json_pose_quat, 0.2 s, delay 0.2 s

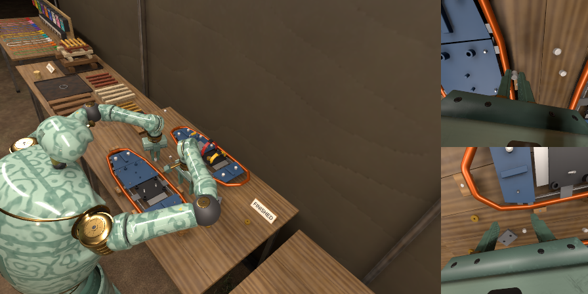R 510 -191 951, 0 0 -100, 12 99 0, 64. L 570 87 894, 1 0 -100, 90 -44 1, 14. Base. Camera -77 -744 1829, 64 45 -62, 65 -75 12
{"right": {"position": [0.510, -0.191, 0.951], "rotation": [0.002, -0.061, -0.998, 0.001], "gripper": 0.064}, "left": {"position": [0.570, 0.087, 0.894], "rotation": [0.001, 0.847, 0.531, 0.004], "gripper": 0.014}, "base": [0.000, 0.000, 0.000]}

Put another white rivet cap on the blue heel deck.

{"left": {"position": [0.510, 0.113, 0.907], "rotation": [-0.004, 0.915, 0.403, 0.000], "gripper": 0.000}}
